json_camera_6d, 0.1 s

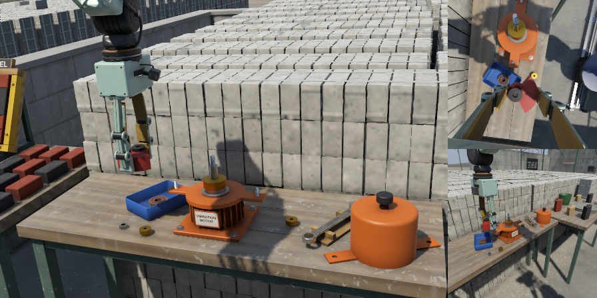R -216 17 1221, 6 94 34, -35 34 -87, 75. Camera 1402, -7 -94 -34
{"arm": {"position": [-0.216, 0.017, 1.221], "rotation": [0.934, 0.065, -0.352, -0.352, 0.344, -0.871], "gripper": 0.075}}

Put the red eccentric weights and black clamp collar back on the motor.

{"arm": {"position": [-0.170, -0.004, 1.201], "rotation": [0.933, 0.058, -0.355, -0.352, 0.344, -0.870], "gripper": 0.067}}
